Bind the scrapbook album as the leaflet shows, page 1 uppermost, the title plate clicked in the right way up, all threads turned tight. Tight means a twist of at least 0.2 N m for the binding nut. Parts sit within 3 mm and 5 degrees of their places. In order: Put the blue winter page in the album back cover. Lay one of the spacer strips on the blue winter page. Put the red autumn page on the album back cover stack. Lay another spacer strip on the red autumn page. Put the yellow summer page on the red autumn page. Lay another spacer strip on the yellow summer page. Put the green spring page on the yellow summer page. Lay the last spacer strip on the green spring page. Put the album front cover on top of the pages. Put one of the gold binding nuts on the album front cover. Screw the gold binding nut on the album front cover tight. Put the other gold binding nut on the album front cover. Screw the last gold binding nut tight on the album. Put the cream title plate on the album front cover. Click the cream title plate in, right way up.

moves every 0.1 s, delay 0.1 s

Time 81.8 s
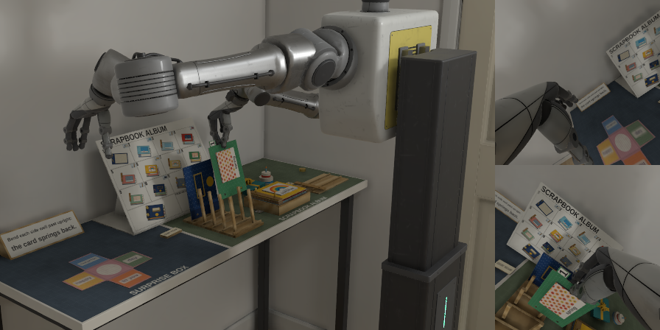C517 R476634744507600494421509561000t518546634i525558636m507557635r489545562e571610760 L401611636500600500579500438104t509510633i525388635m506387635r489387631e451555536

R535490545497503500500t505541475r500502499
R534496542494507499500t505541475
R532506535488513498500t505541475
R530515527481519498500t505541475e528504500
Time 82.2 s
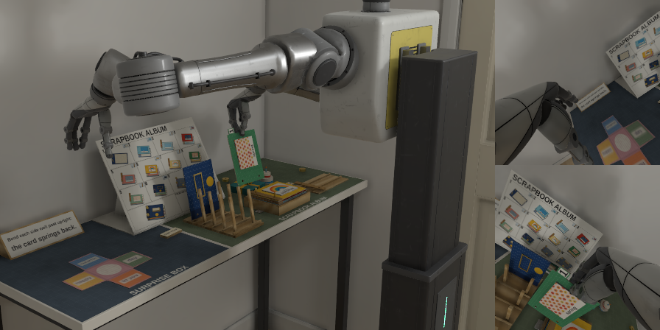C517 R490631763507599487426514566000t518546634i526558636m507557635r489547560e588606768 L401611637500600500579500438104t509510633i525388635m506387635r489387631e451554536

R530521523477524498500t505541475
R531523521476525497500t505541475
R532524520475526497500t504541475
R531524519475526497500t504541475
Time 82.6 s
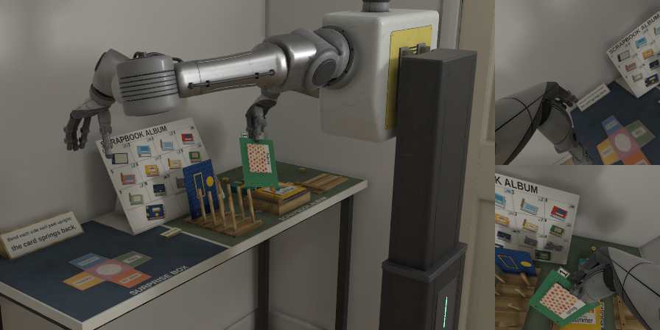C517 R504641772497586448457546578000t518546634i526558636m507557635r489547560e603611765 L401611637500600500579500438104t509510633i525388635m506387635r489387631e451555536

R531525518476526497500t504541475
R531525518476526497500t504541475
R531526518476526497500t504541475
R532526517475526498500t504541475
